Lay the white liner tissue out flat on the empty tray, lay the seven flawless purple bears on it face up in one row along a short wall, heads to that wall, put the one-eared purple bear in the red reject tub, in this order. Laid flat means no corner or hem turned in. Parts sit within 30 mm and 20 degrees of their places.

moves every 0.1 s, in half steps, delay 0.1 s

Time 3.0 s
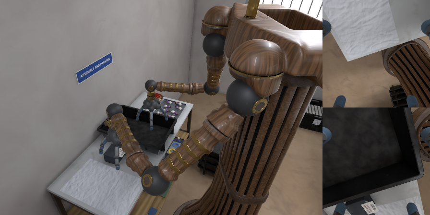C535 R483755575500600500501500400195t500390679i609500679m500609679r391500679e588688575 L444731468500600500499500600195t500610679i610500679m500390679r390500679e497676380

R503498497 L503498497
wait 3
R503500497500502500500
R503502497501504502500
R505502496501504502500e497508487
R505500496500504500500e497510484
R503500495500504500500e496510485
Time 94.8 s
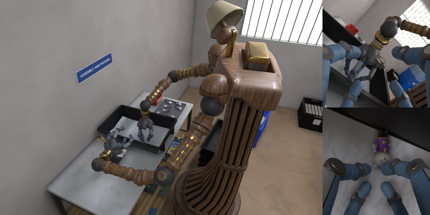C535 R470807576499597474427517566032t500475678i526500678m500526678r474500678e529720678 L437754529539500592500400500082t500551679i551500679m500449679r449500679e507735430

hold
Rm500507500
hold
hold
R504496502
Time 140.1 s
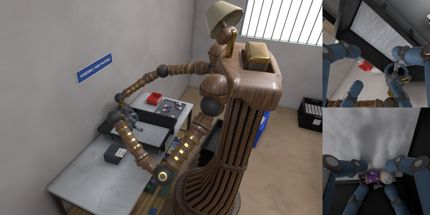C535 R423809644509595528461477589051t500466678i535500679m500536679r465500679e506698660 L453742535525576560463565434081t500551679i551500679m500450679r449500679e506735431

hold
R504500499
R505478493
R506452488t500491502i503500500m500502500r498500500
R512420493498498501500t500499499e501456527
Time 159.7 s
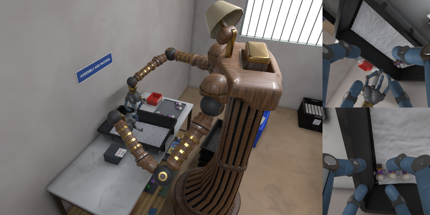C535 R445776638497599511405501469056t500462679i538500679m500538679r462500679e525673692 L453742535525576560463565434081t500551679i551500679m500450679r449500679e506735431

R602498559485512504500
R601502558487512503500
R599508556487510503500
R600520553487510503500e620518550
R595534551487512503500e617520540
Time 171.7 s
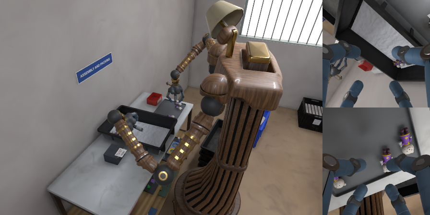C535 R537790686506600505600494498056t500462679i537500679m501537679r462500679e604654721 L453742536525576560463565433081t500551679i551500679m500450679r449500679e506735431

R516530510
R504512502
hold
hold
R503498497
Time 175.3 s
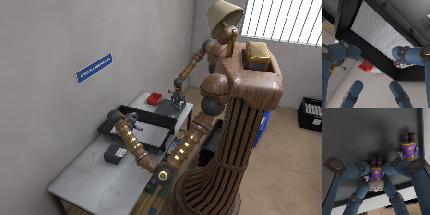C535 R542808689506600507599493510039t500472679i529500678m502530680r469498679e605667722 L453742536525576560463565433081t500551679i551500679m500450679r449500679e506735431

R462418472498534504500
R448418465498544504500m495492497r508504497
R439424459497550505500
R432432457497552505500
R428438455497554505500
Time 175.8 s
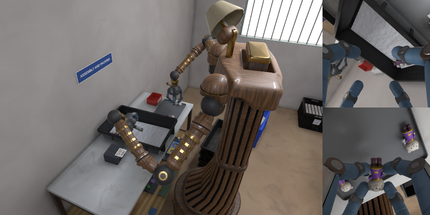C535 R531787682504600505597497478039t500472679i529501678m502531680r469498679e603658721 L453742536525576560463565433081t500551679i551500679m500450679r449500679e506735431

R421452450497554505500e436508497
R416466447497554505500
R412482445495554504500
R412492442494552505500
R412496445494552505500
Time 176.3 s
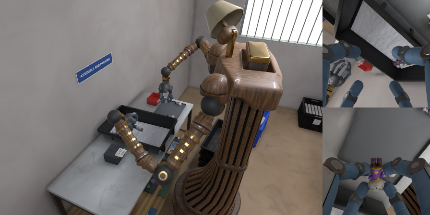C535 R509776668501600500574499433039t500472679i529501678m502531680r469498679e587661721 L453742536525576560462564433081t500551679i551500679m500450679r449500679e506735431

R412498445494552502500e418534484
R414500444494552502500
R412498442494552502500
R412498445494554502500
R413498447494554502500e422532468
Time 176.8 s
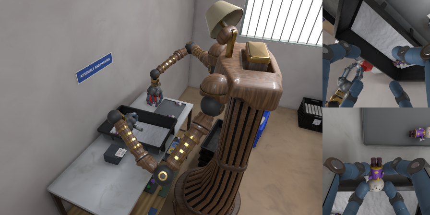C535 R484775653498600494533495406039t500472679i529501678m502531680r469498679e565671716 L453742536525576560463564433081t500551679i551500679m500450679r449500679e506735431

R413498447493552503500e426526465
R414498444491552502500
R414498444492552499500
R412498445492552499500i498498499r508504497
R412498445493552501500e427524448
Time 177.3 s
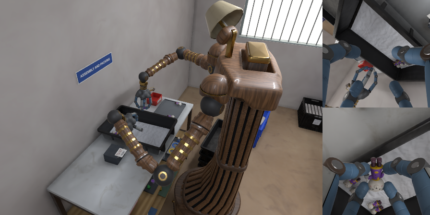C535 R459776638495599489483489402039t500472679i529501678m502531680r469498679e544680706 L453742536525576560463564433081t500551679i551500679m500450679r449500679e506735431

R413500447492552499500e430522446
R413506447490552500500e434526443
R416518447490552500500e439532441
R420532449490552498500e443540436
R424546453490552498500e449546433
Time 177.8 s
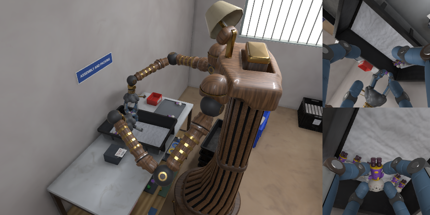C535 R434778623491598485438482423039t500472679i529500678m502531680r469498679e526686691 L453742535525576560463565433081t500551679i551500679m500450679r449500679e506735431

R429558457490552498500e456550433
R435566460489552496500e458552429
R440572464490546498500e461552426
R445574467492536499500e464550424
R464568475496520501500
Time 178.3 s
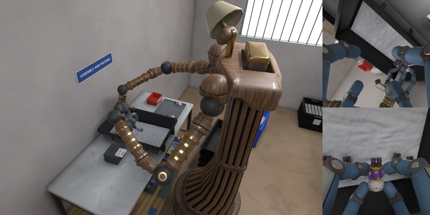C535 R415794611488597480409482463039t500472679i529500678m502531680r469498679e513699672 L453742535525576560463565433081t500551679i551500679m500450679r449500679e506735431

R483560485
R494544492
R499528496i498499500m497493498r506504498
R500512500500500503500t500501499i499500500m499498499r502501499
R503504500t500499500i501500500m500501500r499500500
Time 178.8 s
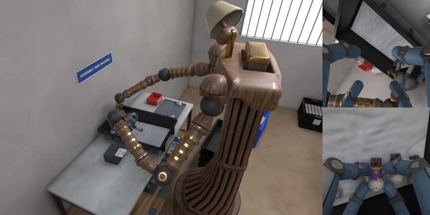C535 R408809606487597480406481471039t500472679i529500678m502531680r469498680e509708661 L453742535525576560463565434081t500551679i551500679m500450679r449500679e506735431

Rt500498500m500501500
Rt500498500i502500500m499502500r498500500
Rt500497500i503500500m499502500r497500500
Rt500494500i505500500m499505499r494501500
Rm499504499
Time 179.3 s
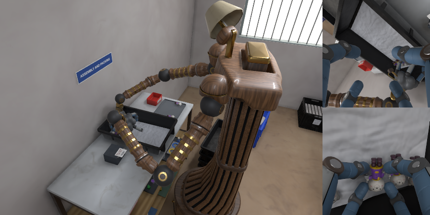C535 R408809606486597479406481471044t500470678i531501678m502533680r467498679e510708661 L453742535525576560463565434081t500551679i551500679m500450679r449500679e506735431

Rt500495501m499502499r496502500
Rt500496501
Rt500496501m499499500
Rr501500500
Rr502500500
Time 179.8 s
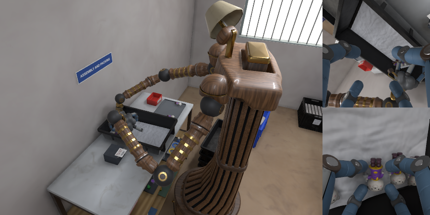C535 R408809606486597479406481471051t500465678i535501678m501536679r463500679e510708661 L453742535525576560463565434081t500551679i551500679m500450679r449500679e506735431

hold
hold
hold
Rt500498502i500499501
hold
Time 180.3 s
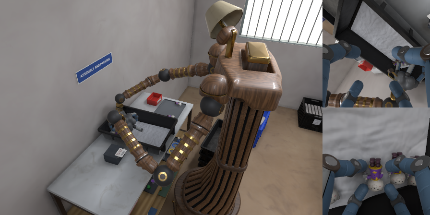C535 R408809606486597479406481471052t500464678i535501678m500536679r464500679e510708661 L453742535525576560463565434081t500551679i551500679m500450679r449500679e506735431

hold
hold
hold
hold
hold
R508476507
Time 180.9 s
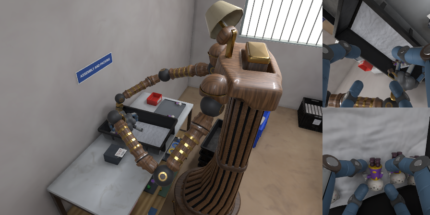C535 R409809606487597479406481471052t500464679i535500679m500536679r465500679e509708661 L453742535525576560463565434081t500551679i551500679m500450679r449500679e506735431

R514450514501498502500t500496501i502500500m500502500r498500500e504472527
R527426527504484505500t500498499e511456548
R542414536507468505500t500500499e519452559
R555416543511456504500e526450561
R565422545513448503500e531450560
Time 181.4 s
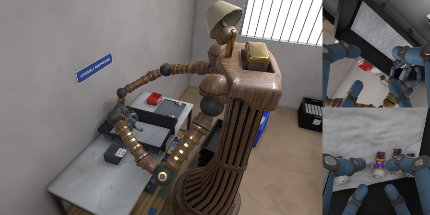C535 R414795611486597481411480460056t500461679i537500679m500537679r463500679e513699672 L453742535525576560463565434081t500551679i551500679m500450679r449500679e506735431

R570430549513444503500e535452559
R574438553513444503500e539454558
R578452558513444503500e546462558
R583468562511442501500e548468554
R587482563512442498500e556472553
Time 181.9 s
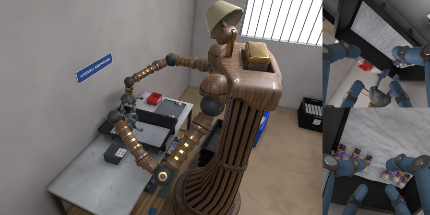C535 R433778625489599487443484420056t500462679i537500679m500537679r463500679e525686691 L453742535525576560463565434081t500551679i551500679m500450679r449500679e506735431

R588492565512444498500e559476550
R588498565512444498500e562478548
R590498564512442498500e561476543
R590498564510442497500e560474539
R590500564510444497500e564472538
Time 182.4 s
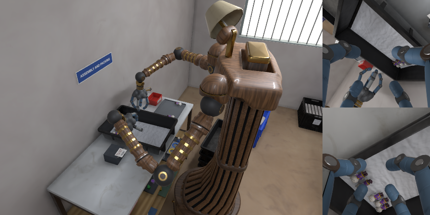C535 R456775642494600494493493400056t500462679i537500679m500537679r463500679e543678705 L453742535525576560463565434081t500551679i551500679m500450679r449500679e506735431

R587500563509444495500e563474534
R587498563509444495500e568470533
R589498562509444495500e567468528
R589500562508444494500e568470527
R587500563508444494500e565468520
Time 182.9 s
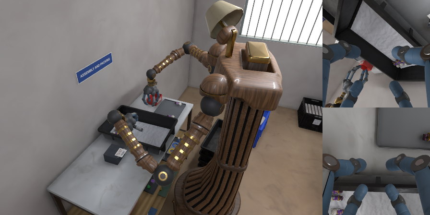C535 R480775660498600500545502411056t500462679i537500679m500537679r463500679e563669715 L453742536525576560463565434081t500551679i551500679m500450679r449500679e506735431

R587500563507444492500e565466517
R589498562507444492500e564462513
R589496562507444492500e564456510
R587502561505444491500
R587506561505444491500
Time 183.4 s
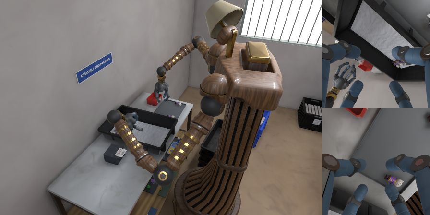C535 R504775677502600507585502447056t500462679i537500679m500537679r463500679e584658720 L453742536525576560463565434081t500551679i551500679m500450679r449500679e506735431

R585516560505446491500
R583526559506446488500
R579540557506444488500
R575550552504444489500
R572556547503446487500e514500499
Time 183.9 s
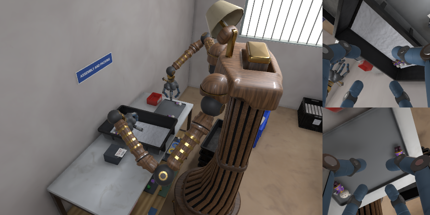C535 R527782694506599513600494497056t500462679i537500679m500537679r463500679e601652721 L453742536525576560463565433081t500551679i551500679m500450679r449500679e506735431

R565556545503450487500
R545550533504468492500
R525540518502488496500
R509522505
hold
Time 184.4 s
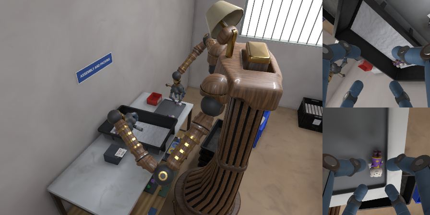C535 R542796705509598518594486532056t500462679i537500679m500537679r463500679e605655721 L453742536525576560463565433081t500551679i551500679m500450679r449500679e505735431

hold
hold
hold
R503516500501506502500
R507534502501510502500
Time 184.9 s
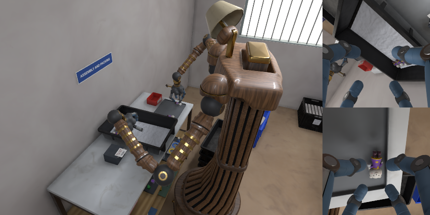C535 R542797705509598518594486531056t500462679i537500679m500537679r463500679e605655721 L453742536525576560463565433081t500551679i551500679m500450679r449500679e505735431

R508544504
R507542505
R504534505500502500500
R504524502
hold
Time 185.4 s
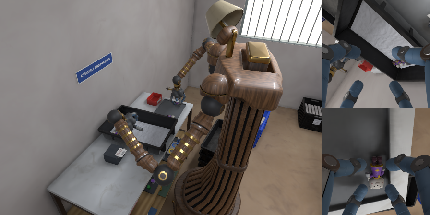C535 R543808707510598517595486527056t500462679i537500679m500537679r463500679e604664722 L453742536525576560463564433081t500551679i551500679m500450679r449500679e505735431

R502502499
R502500499i501500500
Rt500504500i497500500m500496500r504500500
Rt500509500i491500500m500490500r509500500
Rt500513500i488500500m500487500r513500500
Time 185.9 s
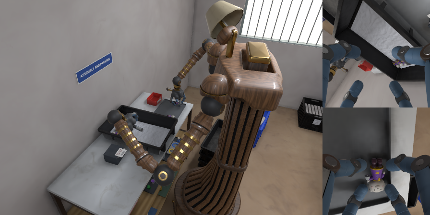C535 R543809707510598518595486526052t500464679i536500679m500536679r464500679e604666722 L453742536525576560463565433081t500551679i551500679m500450679r449500679e506735431

Rt500513499i488500500m500486499r513500499
Rt500504499i497500499m499496498r503501498
Rt500502497i495500496m498492495r507501495
Rm497491494
hold
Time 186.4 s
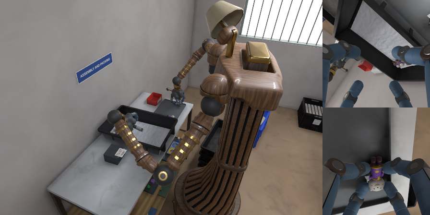C535 R543809707510598517595486526039t500472679i528500679m502531680r470499679e604666722 L453742536525576560463565433081t500551679i551500679m500450679r449500679e505735431

Ri497500499m497492497
Rm497493497r507503498
hold
R500494497
R498474494
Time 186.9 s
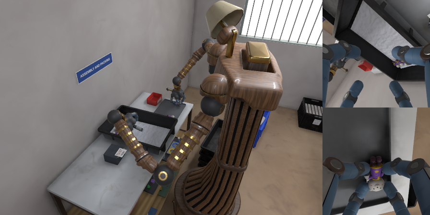C535 R543809707510598517595486526039t500471678i528501678m502530679r470498679e604666722 L453742536525576560463565433081t500551679i551500679m500450679r449500679e505735431

R492450486500502503500
R477428475501516504500i498499499m496493497
R462416466502534509500
R449418459502546512500
R441424455502552512500
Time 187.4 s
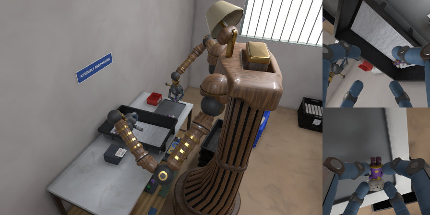C535 R537793701507598517599491509039t500471678i528500678m502530679r470499679e605657721 L453742536525576560463565433081t500551679i551500679m500450679r449500679e506735431

R434432450500554510500
R430438448502556512500
R424452443502556512500
R418466440499554511500i498498499r507504497
R416480437499554511500
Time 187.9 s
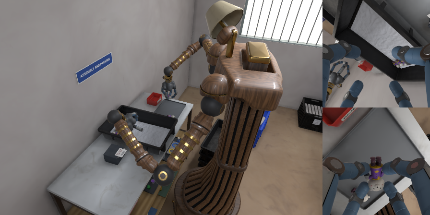C535 R517777688505599515591501459039t500471678i528500678m502530679r470499679e596657721 L453742536525576560463565433081t500551679i551500679m500450679r449500679e505735431

R416492437500554510500
R414498438500554510500
R413498437499554511500m495492497e412538483
R416498437499554511500
R416498437499554511500
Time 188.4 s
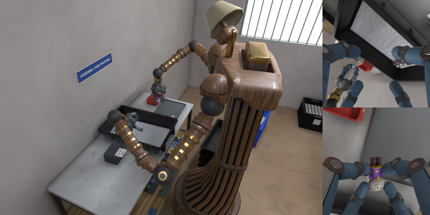C535 R493775671503599512558508419039t500471678i528500678m502530679r470499679e574667718 L453742536525576560463564433081t500551679i551500679m500450679r449500679e505735431

R416500437499554511500
R417498438499552511500
R417498438499552511500e420532462
R416498437498554510500e418530456
R414498438498554510500e420530452
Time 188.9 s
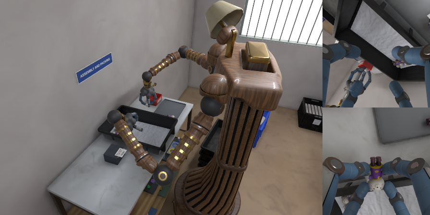C535 R469775654500599510510510401039t500471678i528500678m502530680r470499679e552677710 L453742536525576560463564433081t500551679i551500679m500450679r449500679e506735431

R417498438496554511500e426530449
R417498438496554511500e428528445
R417500438495554509500e429530441
R415506440495554509500e431530437
R417514441495554509500e432532432
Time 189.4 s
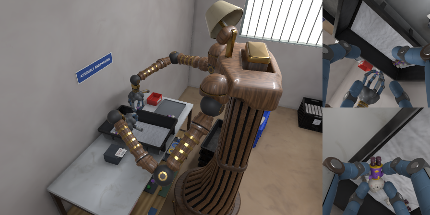C535 R445776637497600507459505409039t500471678i528500678m502530680r470499679e531685696 L453742535525576560463565433081t500551679i551500679m500450679r449500679e506735431

R421530443495554509500e438536429
R426544447495554509500
R433556452495554509500
R438564455495552509500
R440572458495548509500
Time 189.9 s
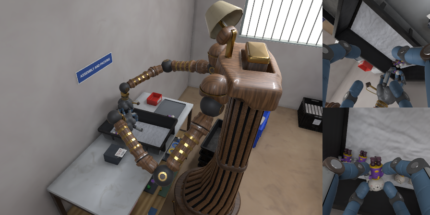C535 R424787622494600505419498441039t500471678i528500678m502530680r470499679e515695677 L453742535525576560463565433081t500551679i551500679m500450679r449500679e506735431

R446574464495540507500e464542421
R465570479497522505500
R483560495
R497548505
R499530506i499498500m496494498r505503498
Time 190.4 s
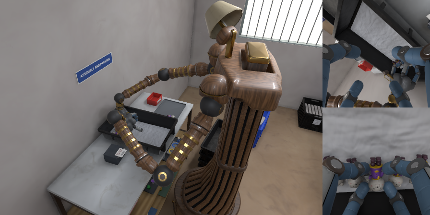C535 R413806615493600504408495462039t500471678i528500678m502530680r470499679e508706660 L453742535525576560463565434081t500551679i551500679m500450679r449500679e506735431

R502514506t500501500i500499500m499498499r502501499
R503502503t500499500i501500500m500501500r499500500
Rt500498500i501500500m500501500r499500500
Rt500498500i502500500m500502500r498500500
Rt500497500i503500500m499502500r497500500
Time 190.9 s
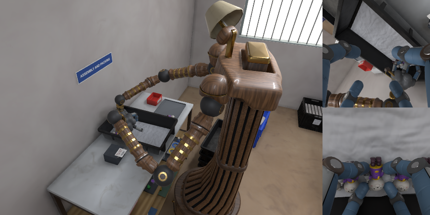C535 R413809616492600504408494462042t500470678i529500678m502532680r468498679e509708659 L453742535525576560463565434081t500551679i551500679m500450679r449500679e506735431

Rt500496500i504500500m499503500r497500500
Rt500498500
Rt500498500m499502499r499501499
Rm499500499
Ri501500501r500501500
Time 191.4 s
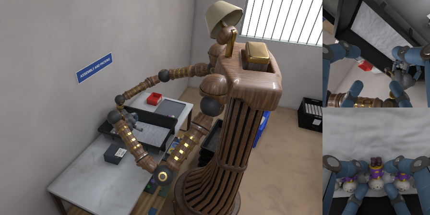C535 R413809616492600504408494462049t500466679i533500678m501535679r466499679e509709659 L453742535525576560463565434081t500551679i551500679m500450679r449500679e506735431

Rm499500500
hold
hold
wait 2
R503498503
hold
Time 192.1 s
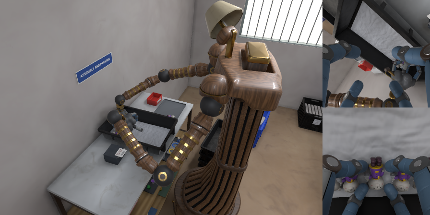C535 R413809616492600504408494462049t500466679i534500679m500535679r465499679e509709659 L453742535525576560463565434081t500551679i551500679m500450679r449500679e506735431

hold
hold
R506478501
R508454501t500497501i503500500m500503500r497501500
R513432503501500502500t500491501i509500500m500508500r492501500e498464522
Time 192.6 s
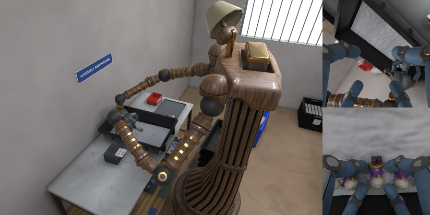C535 R414806616491600504408493462049t500466679i534500679m500535679r465499679e509708660 L453742535525576560463565434081t500551679i551500679m500450679r449500679e506735431

R518418503503500503500t500486500i514500500m500513500r487500500
R520410509501500504500t500487500i513500500m500513500r487500500
R523410512501500504500e511460540
R523408512502500506500t500497500e509454537
R523408512502500506500e513458536
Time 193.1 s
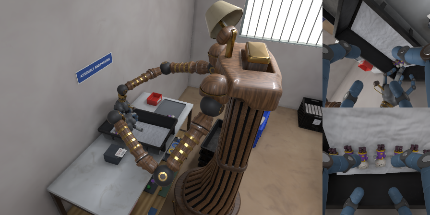C535 R418783618487599506408490462079t500450679i549500679m500549679r451500679e512697671 L453742535525576560463565434081t500551679i551500679m500450679r449500679e506735431

R524414514501500504500e512460531
R523420512503500503500
R518436509503500503500
R512458506
R507480505
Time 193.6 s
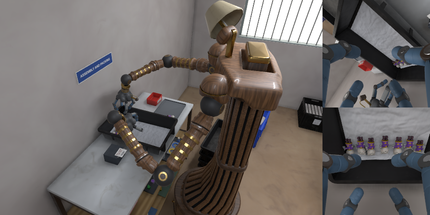C535 R423763621482598508409486461080t500450679i549500679m500550679r450500679e516686681 L453742535525576560463565434081t500551679i551500679m500450679r449500679e506735431

hold
R503498500
hold
R503498500
hold
R500504500498500501500t500506500i494500500m500494500r506500500
R493514495498500504500t500512500i488500500m500488500r512500500
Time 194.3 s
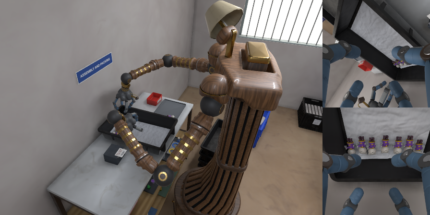C535 R423762621483598508409487461080t500450679i549500679m500550679r450500679e517685681 L453742535525576560463565434081t500551679i551500679m500450679r449500679e506735431

R491520492497498505500t500513500i488500500m500487500r513500500
R491522492497498505500t500513500i487500500m500487500r513500500
R488524492495498507500t500513500i487500500m500487500r513500500e497514493
R484530487493498508500t500513500i487500500m500487500r513500500
R482534487492498509500t500513499i487500499m500487499r514500499
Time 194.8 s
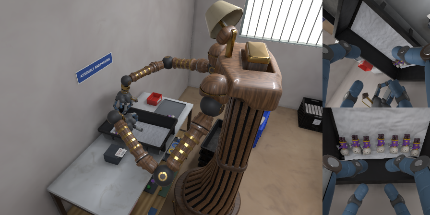C535 R420767619479598504410482461047t500468679i534500679m500534679r466500680e517689680 L453742535525576560463565434081t500551679i551500679m500450679r449500679e506735431

R482538487492498509500t500512499i486500499m500486499r514500499
R482538487493498511500t500503499i495500498m500495498r505500498
R480538485493496511500t500504498i493500497m500493497r507500497
R480538485493496511500t500502500i497500500m500497500r504500500
R480538485493498511500t500502500i498500500m500498500r503500500
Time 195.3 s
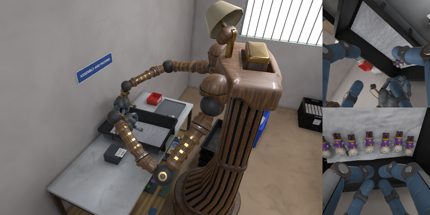C535 R414778614471596497413472460018t500481678i519500677m500519678r481500678e518698678 L453742535525576560463565433081t500551679i551500679m500450679r449500679e506735431

R482538487493498511500t500502500i497500499m500496499r504500499e500526487
R482538487493498511500t500501501i499500501m500499501r501500501
R482538487492498509500t500501499i498500499m500498499r503500499
R482540487492496509500t500500501i501500502m500501502r499500502
R481536489493496511500t500501499i499500499m500498499r502500499
